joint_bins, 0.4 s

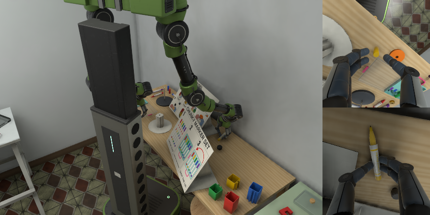R joints 37 12 51 36 -85 54, 419 -393 17, 0 0 -100, -18 -98 0, 10, tips 0 -14 145, 12 13 147, -12 14 146. L joints -28 -19 92 -32 -98 -52, 278 180 62, 0 0 -100, -12 99 0, 31, tips 0 25 145, 12 -24 147, -12 -24 146. Torso joints 804. Base. Camera -912 -845 1169, 68 48 -56, 56 -83 -3

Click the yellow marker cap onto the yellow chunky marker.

128 128 128 128 128 128 0 128 128 128 128 128 128 128 128 128 128 132 115 128 134 132 69 128 128 128 128 128 128 128 128 128 128 128 128 128
